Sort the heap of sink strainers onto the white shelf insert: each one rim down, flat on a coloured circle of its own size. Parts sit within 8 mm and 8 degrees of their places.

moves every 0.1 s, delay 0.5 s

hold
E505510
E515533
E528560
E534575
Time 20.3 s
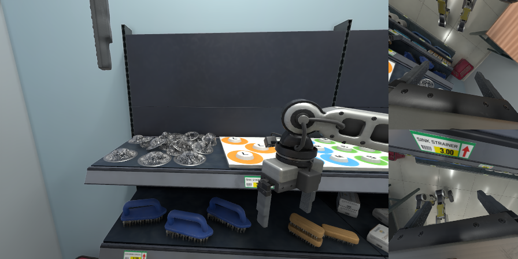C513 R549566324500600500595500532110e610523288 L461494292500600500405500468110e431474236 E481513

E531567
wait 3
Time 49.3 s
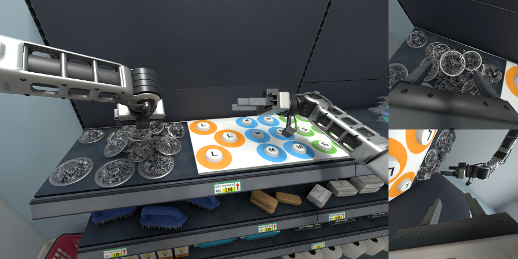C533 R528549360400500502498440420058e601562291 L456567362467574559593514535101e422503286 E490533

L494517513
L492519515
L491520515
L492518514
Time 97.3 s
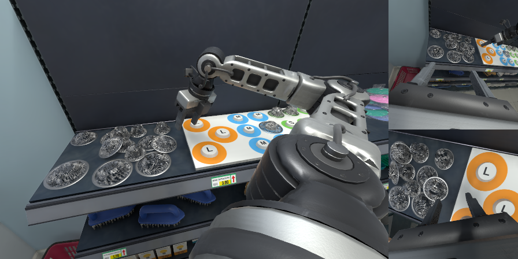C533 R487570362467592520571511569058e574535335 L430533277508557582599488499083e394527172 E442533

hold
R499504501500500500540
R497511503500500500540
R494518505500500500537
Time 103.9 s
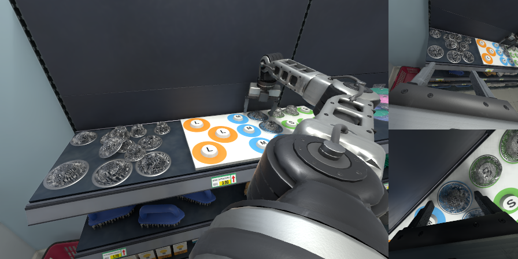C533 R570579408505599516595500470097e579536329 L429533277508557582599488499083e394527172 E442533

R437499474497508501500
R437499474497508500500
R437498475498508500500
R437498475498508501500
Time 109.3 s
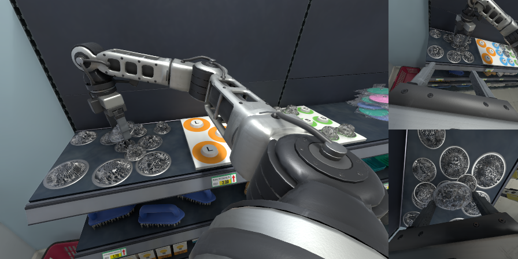C533 R448570358508600500569494428088e517529350 L430532277508557582599488499083e393527172 E442533

R554501512496500505500
R554501512496500505500
R554501512496501505500
R554500511496501505500
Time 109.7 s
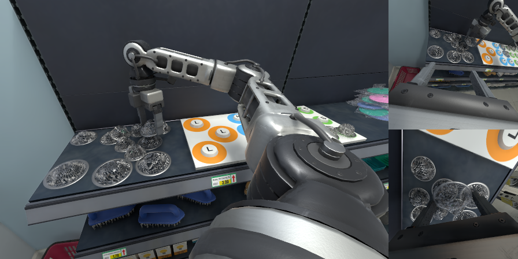C533 R471570362500600495569496427088e543532349 L430532277508557582599488499083e394527172 E442533

R554500511496501505500
R554501512497501505500
R554501513497500505500
R554501512496500505500e521505480 Le500499500
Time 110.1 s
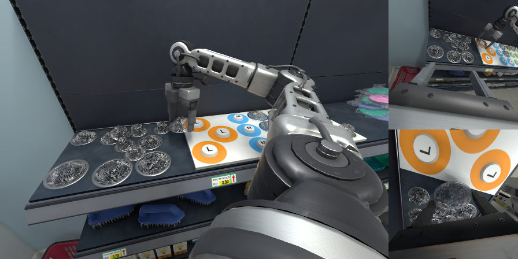C533 R495571367492599489569498427088e564534341 L430532277508557582599488499083e394527172 E442533

R554502512496501505500
R553505512497501504500e515497485
R552508511498500502500e512488486 Le500500500
R543514510e508490490
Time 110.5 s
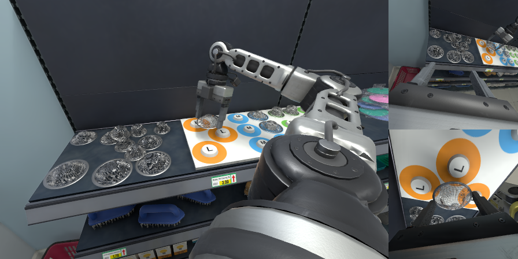C533 R518571372483597484568499426088e578534330 L430532277508557582599488499083e394527172 E442533

R531519508e504496495
R516514504
R505505501
hold
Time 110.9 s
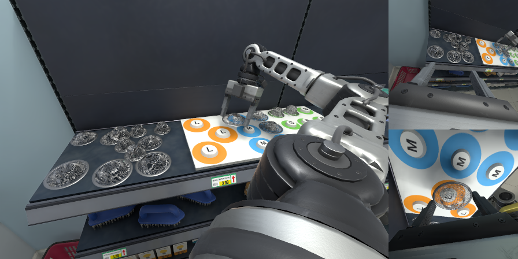C533 R541573377476595479567500426088e585534323 L430533277508557582599488499083e393527172 E442533

hold
R499506500
R498512500
R499513499
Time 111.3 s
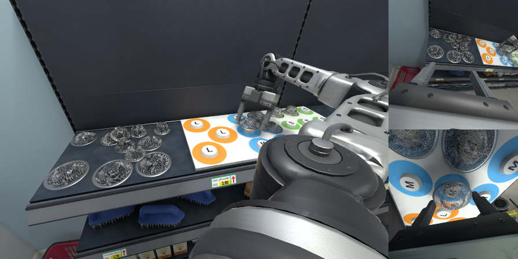C533 R552579379476595478567500426088e586533322 L430533277508557582599488499083e393527172 E442533

R500511499
hold
R500502500
hold
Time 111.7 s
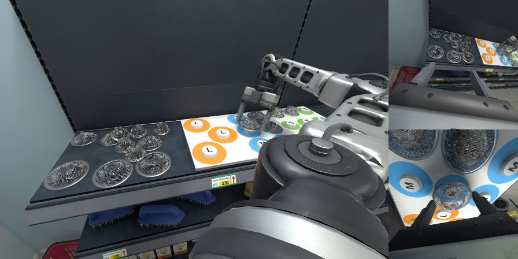C533 R552581379476595479567500426088e586533322 L430533277508557582599488499083e394527172 E442533

hold
R500500500500500500510
hold
hold
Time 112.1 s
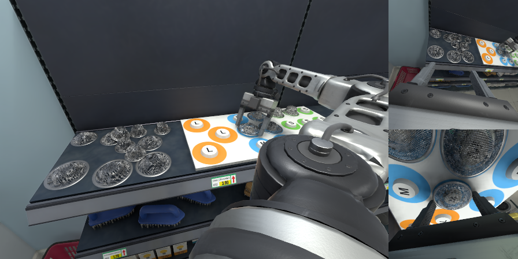C533 R552584379476595479567500426088e586533322 L430533277508557582599488499083e394527172 E442533

hold
R500497500
R497486500
R491474499
R475472497502499501500
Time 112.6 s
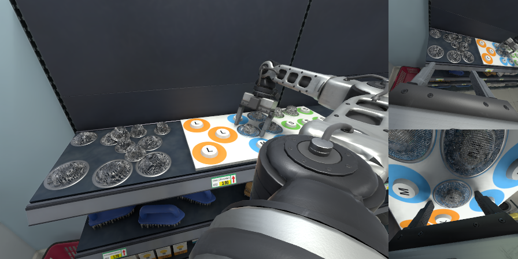C533 R552584379476595479567500426098e586533322 L430533277508557582599488499083e394527172 E442533

R458477495503498501500
R448485494506496501500e492504510
R446492495508495502500
R445496495510494503500
R445498495512493502500
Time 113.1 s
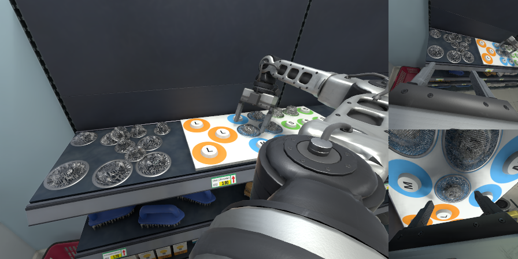C533 R549577379476595479567501426098e585532323 L430533277508557582599488499083e393527172 E442533

R445498495513492502500
R445498495512492502500
R446498495512492501500
R445498495513492500500
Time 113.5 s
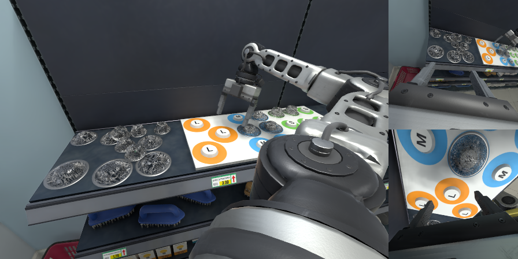C533 R527571377475596487572509431098e582533327 L430533277508557582599488499083e394527172 E442533

R445497495513493500500
R445498495512493500500
R446498495512492500500
R446497495513492499500
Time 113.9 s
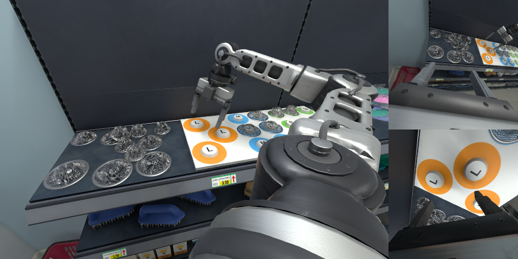C533 R504570375474597502579522442098e574533334 L430533277508557582599488499083e394527172 E442533

R446497495513493499500e454501518
R445497495512494499500e452498514 Le500499499
R445497495510494499500
R447497495508495498500
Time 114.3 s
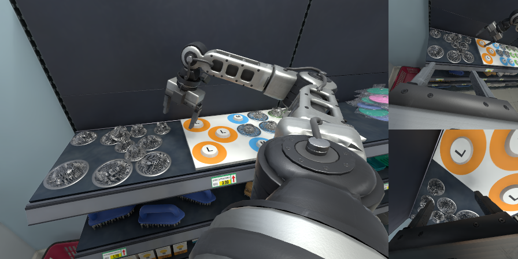C533 R480569373474595517585531457098e559534344 L430533277508557582599488499083e394527172 E442533

R453498494505497499500
R462499495503499500500
R479499497
R493499499
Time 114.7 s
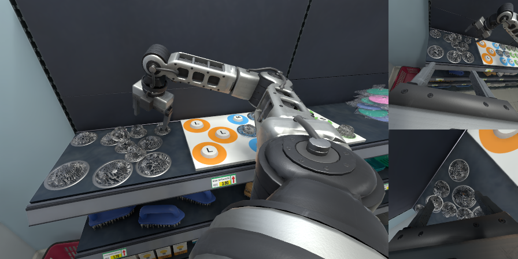C533 R457569371473591531589536472098e539535350 L430533277508557582599488499083e394527172 E442533

hold
hold
R498507503500499500465
R497514506
